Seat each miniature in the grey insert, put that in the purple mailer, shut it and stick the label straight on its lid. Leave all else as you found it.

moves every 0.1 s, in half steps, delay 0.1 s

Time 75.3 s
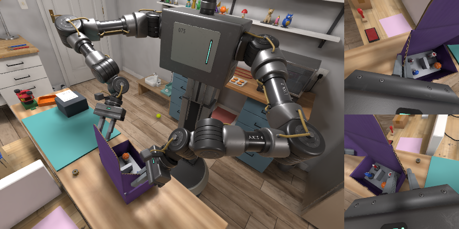C539 R444626358485563424402499519029e399553437 L482628315434573482474501597002e590578324

R521500504 L490500501500496500500
R535502507 L483500503500490503500
R545504512 L477502503499486507500
R552506510 L473504507497480511500
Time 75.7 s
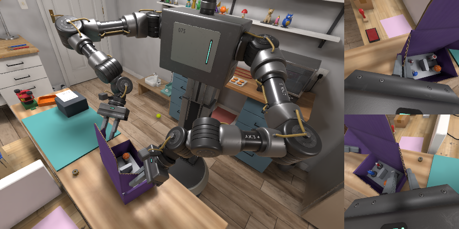C539 R449627359485563424402499519029e402553432 L479629316434572477468501595002e588579324

R554506509 L473506513494476517500
R547508504 L480510517493476524500
R537510503 L491512517490482530500
R530514502e524510470 L501514516486490531500
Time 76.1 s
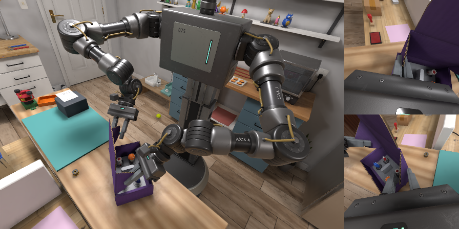C539 R458628361484563424402498519030e409554423 L475630317430561463453499588002e589588328

R525516503e518512479 L508516517483498531500
R523520506e514516486 L511518514480504531500
R520524509e511520492 L513522513479506532500
R518526510501498499497e509522494 L511522511476506532500
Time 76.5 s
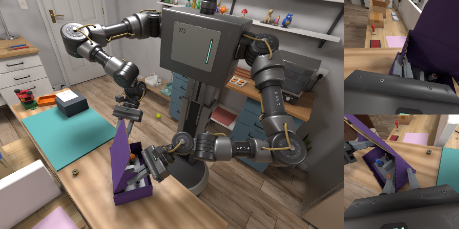C539 R461631363484563424402498520031e412557420 L478632318419539457452497588003e599599335

R516526510 L508522511476506530500
R514524509 L507522510479504524500
R514520506 L504526510484504515500
L504528510490504507500
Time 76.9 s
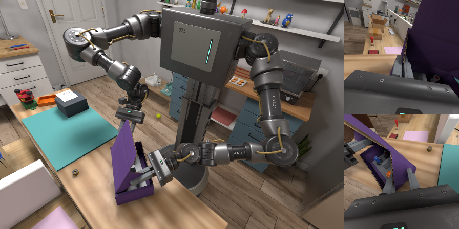C539 R462634364483562424402498520030e413560419 L479632318413518454453498588003e601607341

hold
hold
hold
R511502500507500493500 L501528510501502490500
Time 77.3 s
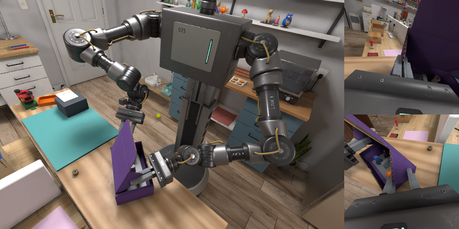C539 R462634364483562424402498520030e413561420 L479632318412515454454499589003e601608342

R506496500511504492500e509504489 L501526510504502487500
R500488500518508487500 L499522510509500483500
R493482499523514486500e519452473 L497520508511500477500
R489476500527518487500e526422463 L496518507510502476500
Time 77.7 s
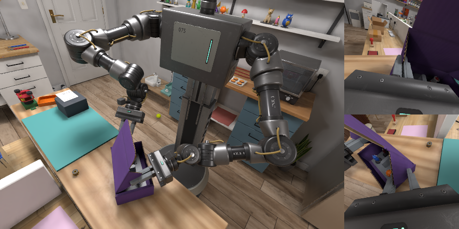C539 R462633365483570431403501525028e416558416 L479632319414522454453496588003e601606340

R489478500527518490500e530410465 L494516506507504476500
R492488500520512494500 L494514503
R494496500511506497500
hold
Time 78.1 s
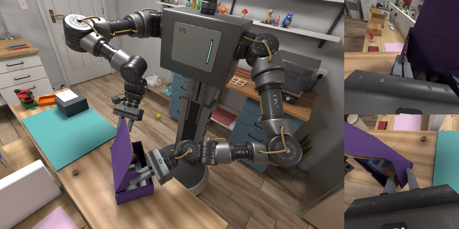C539 R461630365481579443406501534027e420546411 L478632319415529456453497588002e600603338

hold
hold
L499502499500500500500
hold
